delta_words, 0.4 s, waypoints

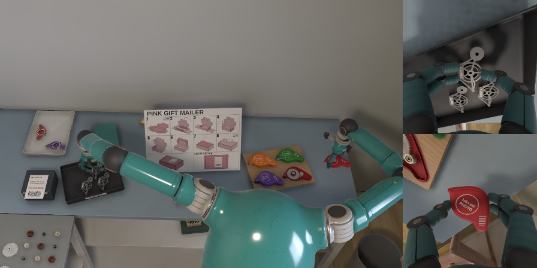R 640 1570 1095, 2 100 1, 64 -2 77, 66, tips 0 -42 145, 12 40 147, -12 43 146. L -421 1637 1062, 1 100 1, 100 -1 -8, 34, tips 0 27 130, 12 -24 131, -12 -25 131. Base. Camera 1652, 2 79 62, 100 -3 0

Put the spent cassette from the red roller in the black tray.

R close 15t500512499i500490499m500491499 L right 0 tipaway 0 close 1t500501499i500497499m500498499 B500500500
